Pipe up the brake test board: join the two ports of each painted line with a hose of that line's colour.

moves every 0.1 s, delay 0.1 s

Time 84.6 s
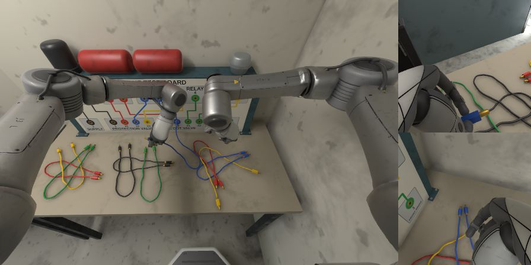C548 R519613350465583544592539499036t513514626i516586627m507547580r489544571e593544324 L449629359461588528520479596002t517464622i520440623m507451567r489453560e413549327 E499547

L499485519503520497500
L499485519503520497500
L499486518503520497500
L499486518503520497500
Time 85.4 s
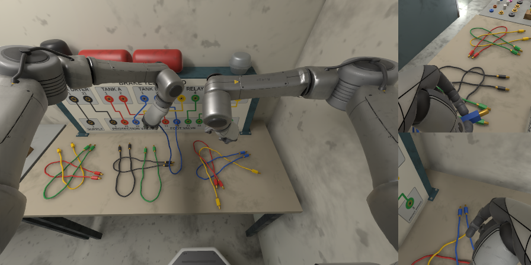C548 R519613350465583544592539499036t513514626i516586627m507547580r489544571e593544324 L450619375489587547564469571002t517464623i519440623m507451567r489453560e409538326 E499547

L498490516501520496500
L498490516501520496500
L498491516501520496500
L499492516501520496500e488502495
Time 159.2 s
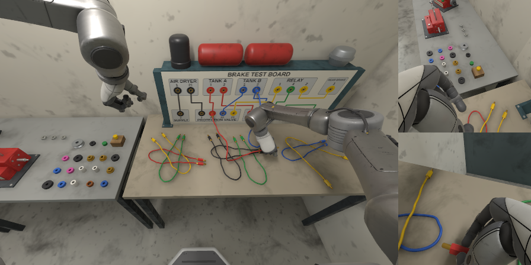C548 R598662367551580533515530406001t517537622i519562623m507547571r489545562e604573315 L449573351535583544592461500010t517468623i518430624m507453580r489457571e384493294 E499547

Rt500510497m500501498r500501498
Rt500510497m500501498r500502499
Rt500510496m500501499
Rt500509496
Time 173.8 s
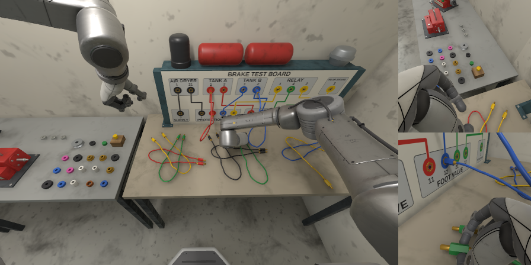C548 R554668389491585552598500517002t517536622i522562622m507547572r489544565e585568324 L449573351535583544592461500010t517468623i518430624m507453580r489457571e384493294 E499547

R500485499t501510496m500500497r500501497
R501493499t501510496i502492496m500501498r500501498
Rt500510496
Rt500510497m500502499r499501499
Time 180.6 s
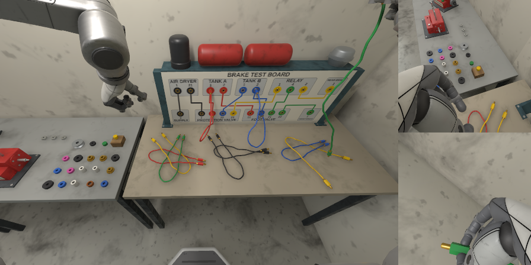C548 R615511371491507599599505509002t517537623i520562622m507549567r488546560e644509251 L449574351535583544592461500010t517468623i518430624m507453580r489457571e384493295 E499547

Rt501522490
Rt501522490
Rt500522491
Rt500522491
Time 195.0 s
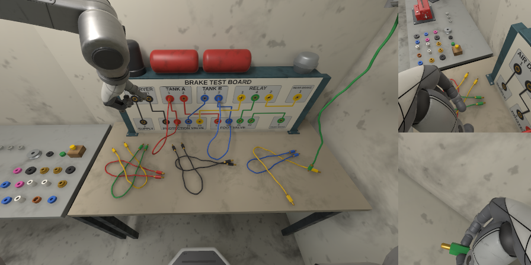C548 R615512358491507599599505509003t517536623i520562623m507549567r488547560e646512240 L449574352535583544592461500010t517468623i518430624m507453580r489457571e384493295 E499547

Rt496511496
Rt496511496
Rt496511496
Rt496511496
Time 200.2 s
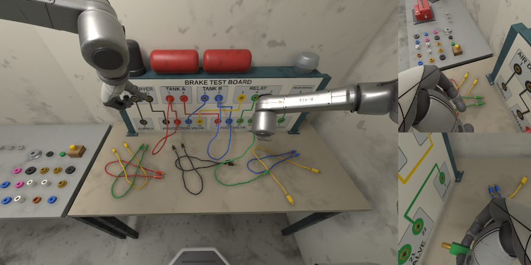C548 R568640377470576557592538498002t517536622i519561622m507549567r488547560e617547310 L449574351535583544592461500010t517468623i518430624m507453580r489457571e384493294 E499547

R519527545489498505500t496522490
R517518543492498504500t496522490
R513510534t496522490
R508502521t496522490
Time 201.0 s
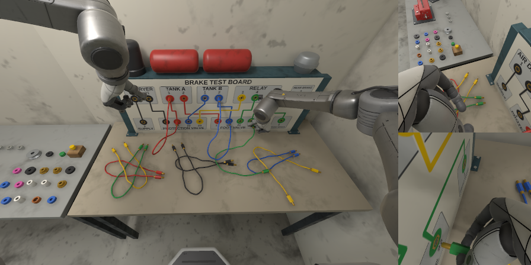C548 R577652397464581546590544494002t517536622i519561622m507549567r488547560e611556314 L449574351535583544592461500010t517468623i518430624m507453580r489457571e384493294 E499547

Rt496511496
Rt496512496
R501498500t496512496
Rt496512496
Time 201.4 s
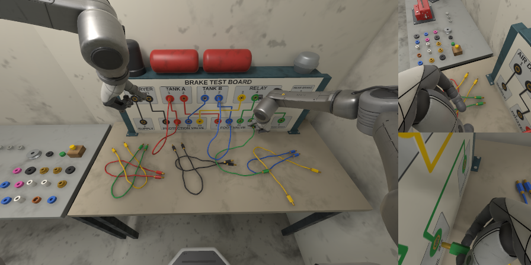C548 R577652397464581546590544494003t517535623i519561622m507549567r488547560e611556313 L449574351535583544592461500010t517468623i518430624m507453580r489457571e384493294 E499547

Rt496512496
Rt496512496
Rt496512495
Rt497512495
R500499501500499500500t496512495
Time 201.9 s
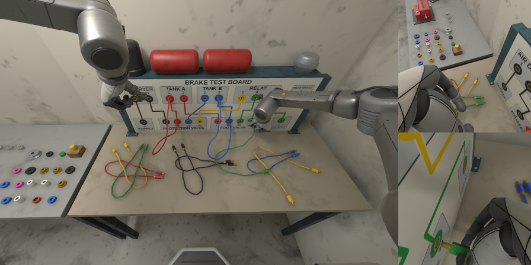C548 R577652398464581546590544494003t517535623i519561622m507549567r488547560e611556314 L449574351535583544592461500010t517468623i518430624m507453580r489457571e384493294 E499547

R500499504500498500500t496512496
R499499504t496512496
R499499503t496512496
R499499502t496512495
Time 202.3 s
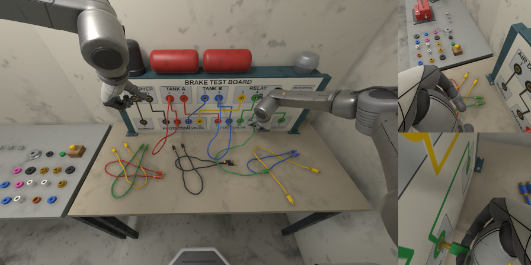C548 R577652399463581546590544496003t517535623i519561622m507549567r488547560e611556314 L449574351535583544592461500010t517468623i518430624m507453580r489457571e384493294 E499547

R500498503t497512495
R500498503t496512495
R500498503t496512496
Rt497513495i502491496
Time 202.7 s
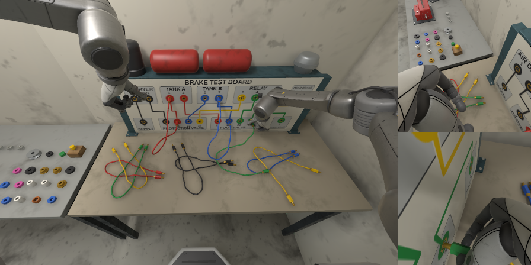C548 R577652401463581545590543496003t517536622i519561622m507549567r488547560e610557314 L449574351535583544592461500010t517468623i518430624m507453580r489457571e384493294 E499547

Rt497515494i502489495
Rt497517493i502487494
Rt497519493i502485493
Rt498524489i504481489r501499501
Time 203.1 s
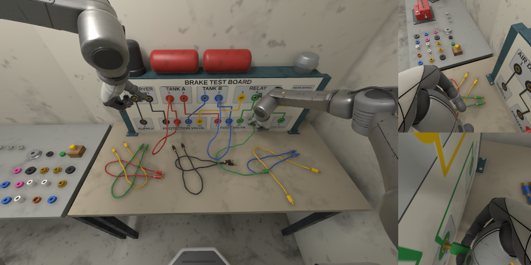C548 R577652401463581546590543496003t517536622i519561622m507549567r488547560e610557315 L449574351535583544592461500010t517468623i518430624m507453580r489457571e384493294 E499547

R500499502t500534482i506472480m500500501
R500498504t501535481i507471479
R500498508t500535481i506472480
R500498512t500535482r500500499
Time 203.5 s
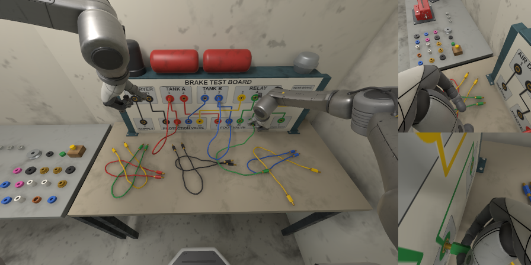C548 R577652402463581545590544496002t517537622i519560621m507549568r489546561e609557315 L449574351535583544592461500010t517468623i518430624m507453580r489457571e384493295 E499547

R499499514t500535482m500500499
R499497516t504535482
R499498515t504535482i506472481
R499498513t504535482
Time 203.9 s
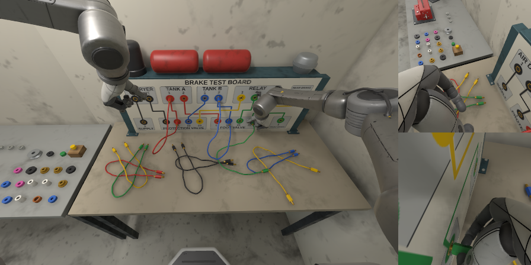C548 R577652406463581545590543496001t517537621i519561621m507549567r489546560e607559318 L449573352535583544592461500010t517468623i518430624m507453580r489457571e385493296 E499547

R500498505t504534482
R500497498t503527488i505477486
R500497498t501510497i502491496
Rt500499500i500499500
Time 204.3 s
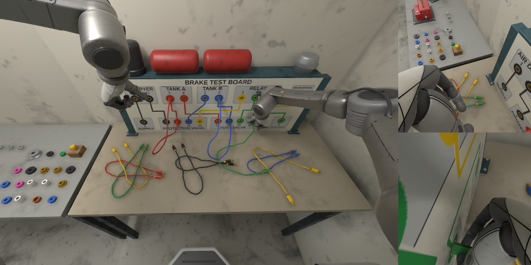C548 R577652404463581546590543496002t517537622i519561622m507549567r489546560e608558316 L449574351535583544592461500010t517468623i518430624m507453580r489457571e384493294 E499547

Ri500501500
Rt500500499
R499498499t500500499i500500499
Rt500498499i500502499
Rt500497500
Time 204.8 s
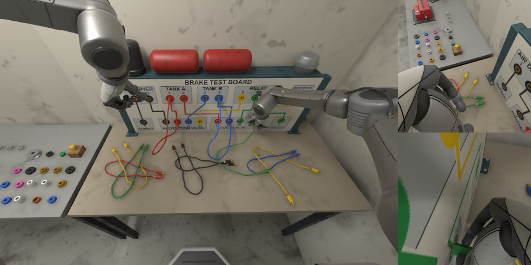C548 R577652404463581546590544496007t517534621i519565622m507549567r489546560e608558316 L449574351535583544592461500010t517468623i518430624m507453580r489457571e384493294 E499547

hold
Rt500500501i499502500m500499502r500499502
Ri499503501m500499506r500499506
Ri499503502m500499506r500499506
Rm500500507r500499506
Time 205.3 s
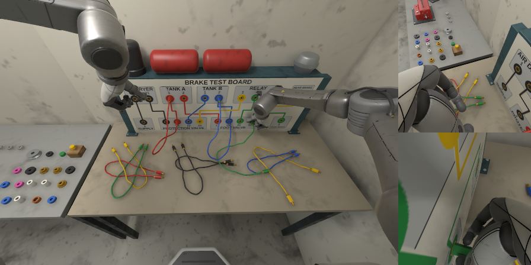C548 R577651404463581546590544496008t517533622i518567622m507547571r489545564e608558316 L449574351535583544592461500010t517468623i518430624m507453580r489457571e384493294 E499547

R500498498t500498500i500502501m500500506r500499505
R503491493m500500505r500499504
R506483485i500501500
R506480471500503499500m500500502r500500501
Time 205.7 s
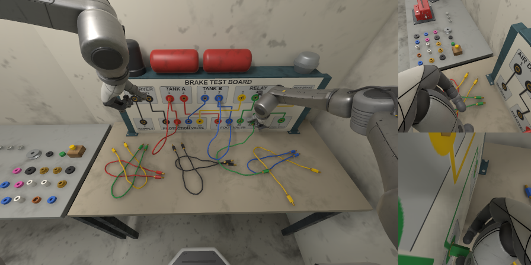C548 R578648402463581546590544496011t517531622i518570624m507547579r489544570e611555314 L449574351535583544592461500010t517468623i518430624m507453580r489457571e384493294 E499547

R503482460500507497500r500500501
R499486456501512496500
R497489458502516494500
R497492460501518493500
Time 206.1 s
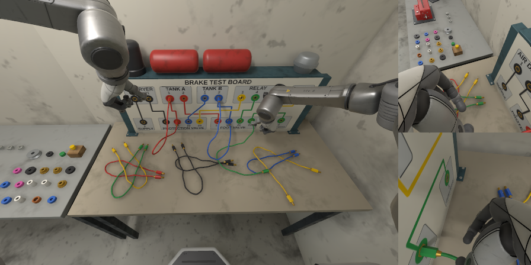C548 R579643388472581551591540486011t516531622i518570624m507547580r489544571e616548311 L449574351535583544592461500010t517468623i518430624m507453580r489457571e384493294 E499547

R496494462501518493500e491494507
R496496462500518493500
R496497463500518493500
R496500464499518493500
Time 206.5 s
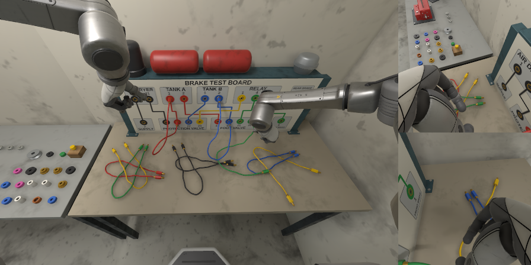C548 R579641373494582557588532464011t516531622i518570624m507547580r489544571e615546312 L449574351535583544592461500010t517468623i518430624m507453580r489457571e385493294 E499547

R496502466499518493500
R495504468499518493500
R496505470499519493500
R495507471498519493500
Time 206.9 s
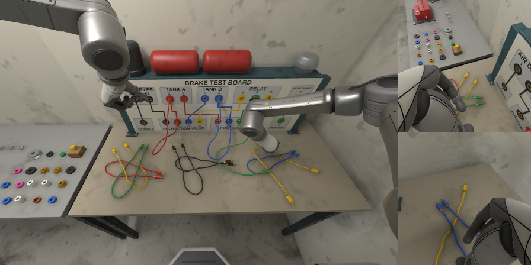C548 R578642358518582555577523440011t516531622i518570624m507547580r489544571e609550316 L449574351535583544592461500010t517468623i518430624m507453580r489457571e385493294 E499547

R495509472498518493500
R496512475498518493500
R497513478497518494500
R497515480497518494500e481517508
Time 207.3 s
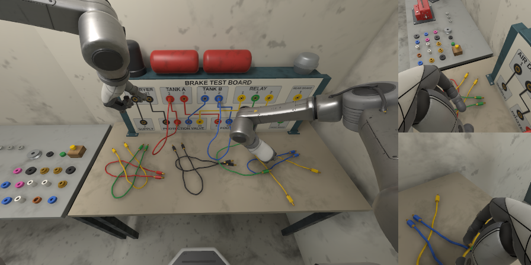C548 R577647347539581544560514422011t516531622i518570624m507547580r489544571e603558318 L449574351535583544592461500010t517468623i518430624m507453580r489457571e385493294 E499547

R497516482497518494500e476514510
R497519485497518494500e474513510
R497520488496518495500e477516507
R498522491496517495500e479522504
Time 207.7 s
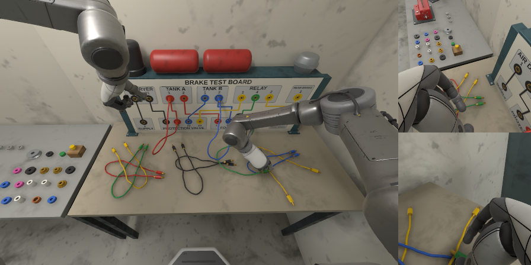C548 R576654341555578528539506408011t516531622i518570624m507547580r489544571e594563322 L449574351535583544592461500010t517468623i518430624m507453580r489457571e385493294 E499547

R499524493496516495500
R500524495497512497500
R500521497499506499500
R500512498
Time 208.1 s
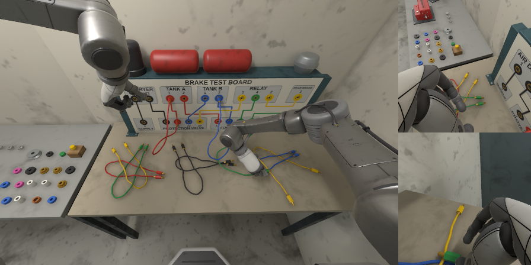C548 R576664338563576514523500403011t516531622i518570624m507547580r489544571e588573322 L449574351535583544592461500010t517468623i518430624m507453580r489457571e385493294 E499547

hold
hold
hold
R508502501500500500500
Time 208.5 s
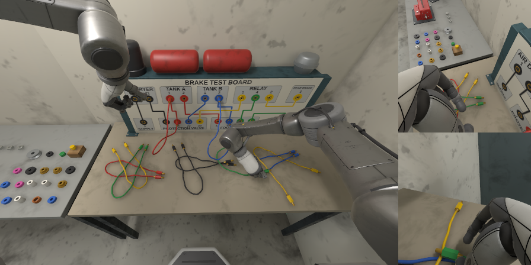C548 R576665338563576515523500403011t516531622i518570624m507547580r489544571e588574322 L449574351535583544592461500010t517468623i518430624m507453580r489457571e385493294 E499547

R514506502500501500500
R515510501
R511513500
R506512500
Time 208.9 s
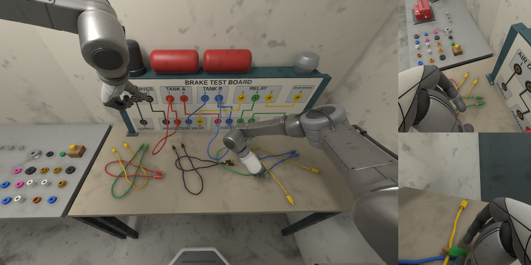C548 R581668339563576514522500402011t516531622i518570624m507547580r489544571e590575321 L449574351535583544592461500010t517468623i518430624m507453580r489457571e385493294 E499547

R502509499
R500505499
hold
hold
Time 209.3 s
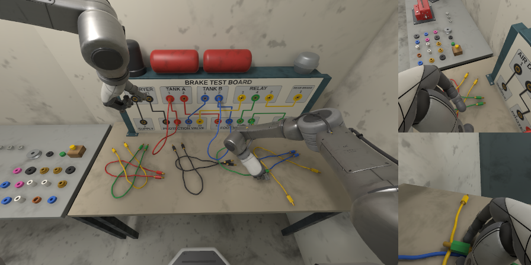C548 R582672339563576514522500402011t516531622i518570624m507547580r489544571e589578320 L449574351535583544592461500010t517468623i518430624m507453580r489457571e385493294 E499547

R500499499t500501500i500498500
Rt501505500i501495500
hold
Rt501505500i500495500
Rt501505500i500495500
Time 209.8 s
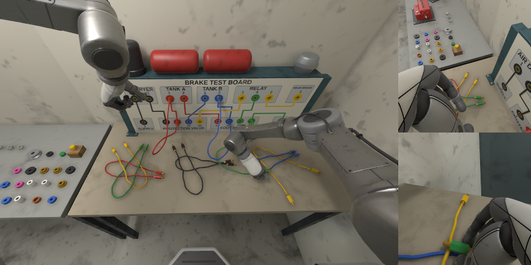C548 R582672339563576514522500402005t517535622i519566624m507547580r489544571e589578320 L449574351535583544592461500010t517468623i518430624m507453580r489457571e385493294 E499547

Rt500501500i500499500
R500499499t500507498i501492496m500500498r500500498
Rt501515494i503484491m500500496r500500497
R500498499t502520491i504480488r500500497
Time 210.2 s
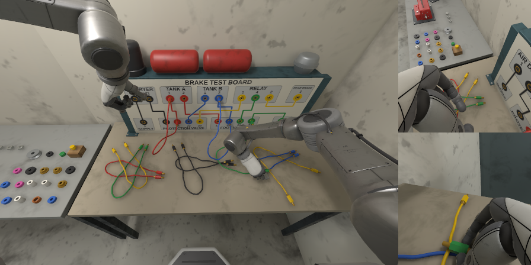C548 R582672339563576514522500402002t517537622i519564624m507547579r489544570e589578320 L449574351535583544592461500010t517468623i518430624m507453580r489457571e385493294 E499547

R500495499t502519492m500500497r500500497
R500491499t502520492i504481489m500500497r500500497
R500485499t502519493m500500497r500500497
R501481499t502519493m500500497r500500497
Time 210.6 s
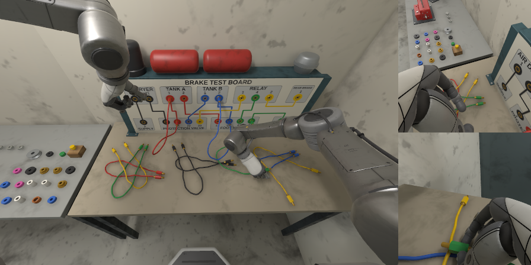C548 R582670339563576514522500402000t518539621i519563623m507547574r489544566e590576320 L449574351535583544592461500010t517468623i518430624m507453580r489457571e385493294 E499547

R501477499t502519493m500500497r500501497
R500478499t502519493m500500497r500501497
R500485499t502519493m500500497
R500494499t502519493m500501497r500501498
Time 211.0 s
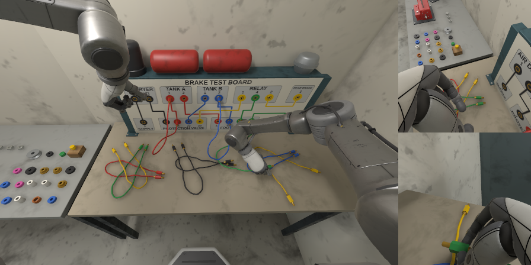C548 R582662339563576515522500403000t518539621i519563623m507547571r489545563e593571321 L449574351535583544592461500010t517468623i518430624m507453580r489457571e385493294 E499547

Rt502519493
R500499499t502519493m500501499r499501499
R500498499t502519493r499501499
R501489499500499500500t501519492
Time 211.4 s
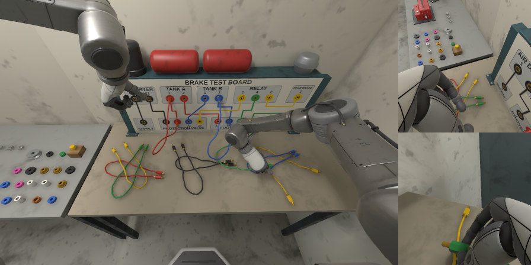C548 R582661339563576514522500402001t518539621i519563623m507548568r489546561e593570321 L449574351535583544592461500010t517468623i518430624m507453580r489457571e385493294 E499547

R502479500500497500500t501519492e500480505
R506473501501491501500t501519493e502468506
R509472502502485501500t501519493
R513474505502482502500t501519493
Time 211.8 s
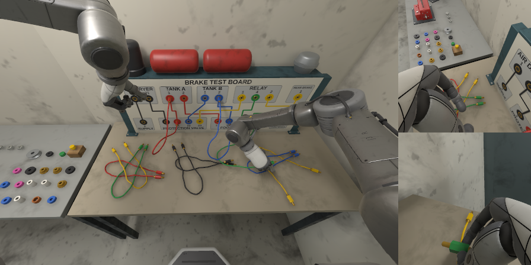C548 R583654340562577518528501404001t518539621i519563623m507548568r488546560e594562322 L449574351535583544592461500010t517468623i518430624m507453580r489457571e384493294 E499547

R515478507501481502500t501519492
R519482511501481502500t501519492
R521486513502482502500t501519493
R523489516502482503500t501519493
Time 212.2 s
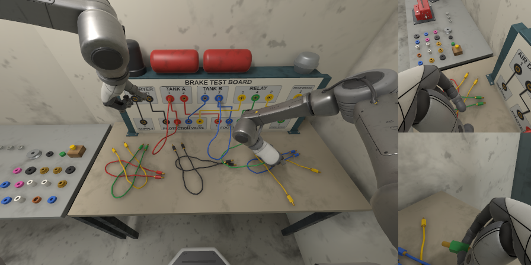C548 R590644345550578538555505417001t518539621i519563623m507548568r488546560e602547320 L449574351535583544592461500010t517468623i518430624m507453580r489457571e385493294 E499547

R524492518501481503500t501519493
R526495520501481502500t501519492e521487487
R526498522501481502500t501519492e520491487
R526501524501481503500t501519493
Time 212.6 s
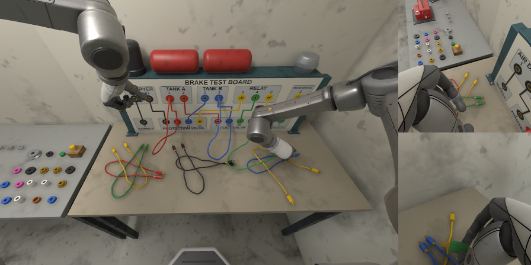C548 R599641353535579551575509435001t518539621i519563623m507548568r488546560e611540314 L449573351535583544592461500010t517468623i518430624m507453580r489457571e384493294 E499547

R526502526501481503500t501519493
R526504528501481503500t501519493
R525506530500481503500t501519492
R524507533500481503500t501519492
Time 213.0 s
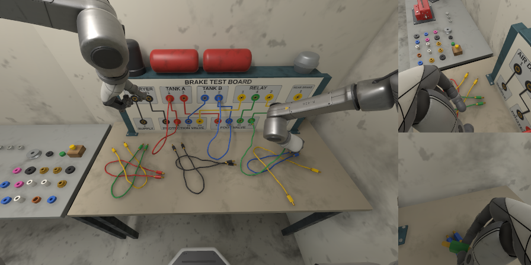C548 R609643365517579558589513457001t518539621i519563623m507548568r488546560e618538309 L449573351535583544592461500010t517468623i518430624m507453580r489457571e384493294 E499547

R522508535500481503500t501519493
R519509536500481503500t501519493
R517509538500481503500t501519493
R514509540500481503500t501519492
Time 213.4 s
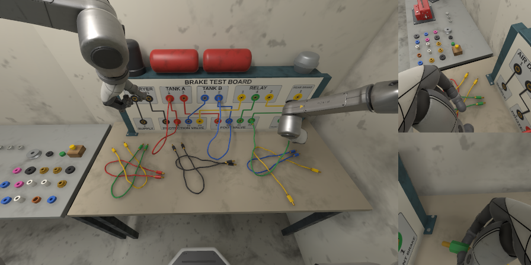C548 R617647380497581559597516482001t518539621i519563623m507548568r488546560e621540306 L449573351535583544592461500010t517468623i518430624m507453580r489457571e384493294 E499547

R510509540500483503500t501519492e494513505
R506507534500489502500t501519493e490516510
R502504526t501519493e488515511
R499502515501499501500t501519493e491511508
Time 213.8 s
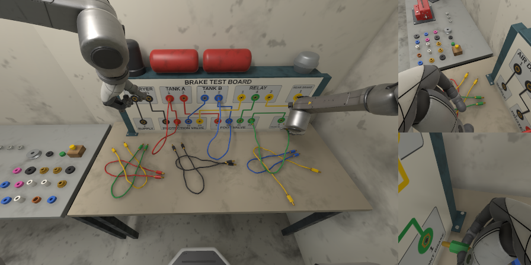C548 R621651395483581556598519502001t518539621i519563623m507548568r488546560e619545308 L449574351535583544592461500010t517468623i518430624m507453580r489457571e384493294 E499547

Rt501519492
Rt501519492
Rt501519493
Rt501519493
